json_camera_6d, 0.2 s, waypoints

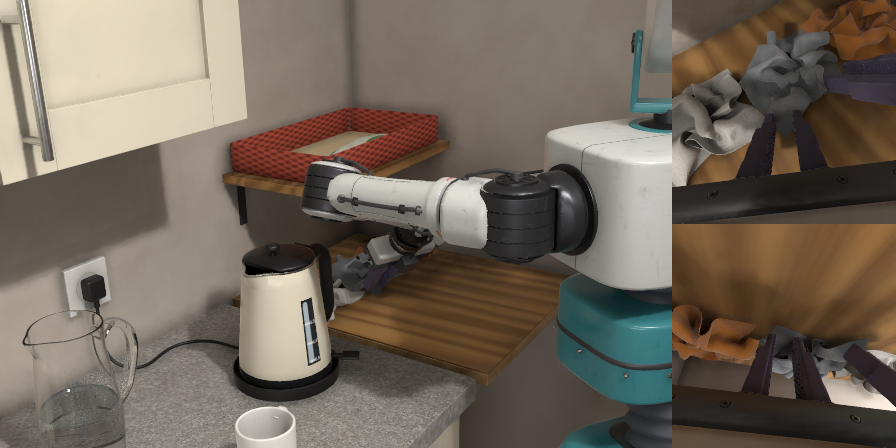R 136 90 1709, -61 58 54, -45 30 -84, 22. L 83 121 1621, -29 53 80, 88 -19 44, 24. Base. Camera 672, -4 -94 -33
{"right": {"position": [0.136, 0.090, 1.709], "rotation": [0.647, 0.759, -0.076, -0.452, 0.302, -0.840], "gripper": 0.022}, "left": {"position": [0.083, 0.121, 1.621], "rotation": [-0.383, -0.830, 0.406, 0.877, -0.189, 0.441], "gripper": 0.024}, "base": [0.000, 0.000, 0.000]}

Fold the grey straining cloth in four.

{"right": {"position": [0.136, 0.089, 1.709], "rotation": [0.647, 0.759, -0.075, -0.451, 0.302, -0.840], "gripper": 0.022}, "left": {"position": [0.083, 0.122, 1.621], "rotation": [-0.383, -0.830, 0.406, 0.877, -0.189, 0.441], "gripper": 0.024}, "base": [0.000, 0.000, 0.000]}
